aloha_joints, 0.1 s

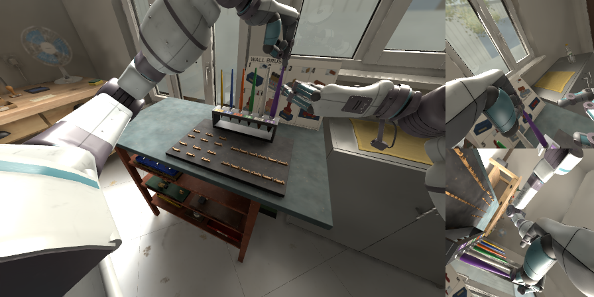R joints 98 22 -49 105 122 -45 -129, 676 215 255, 43 90 -1, -90 43 7, 41, tips 21 16 153, 21 101 154, 9 54 93. L joints 107 65 -34 116 71 -77 35, 739 311 305, 32 -18 -93, -92 16 -35, 0, tips 30 -54 100, 26 -60 154, 8 -55 93. Torso joints 271. Camera 236 60 390, 53 55 -64, 72 -69 0
[1.869, 1.126, -0.596, 2.020, 1.237, -1.343, 0.605, 0.00, 0.030, -0.054, 0.100, 0.026, -0.060, 0.154, 0.008, -0.055, 0.093, 1.707, 0.388, -0.851, 1.838, 2.128, -0.784, -2.254, 0.34, 0.021, 0.016, 0.153, 0.021, 0.101, 0.154, 0.009, 0.054, 0.093, 0.271]

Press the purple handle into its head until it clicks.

[1.839, 1.127, -0.611, 2.019, 1.226, -1.329, 0.600, 0.00, 0.031, -0.055, 0.100, 0.026, -0.060, 0.154, 0.008, -0.055, 0.094, 1.708, 0.382, -0.852, 1.826, 2.130, -0.789, -2.259, 0.45, 0.021, 0.007, 0.153, 0.021, 0.108, 0.154, 0.009, 0.054, 0.092, 0.270]
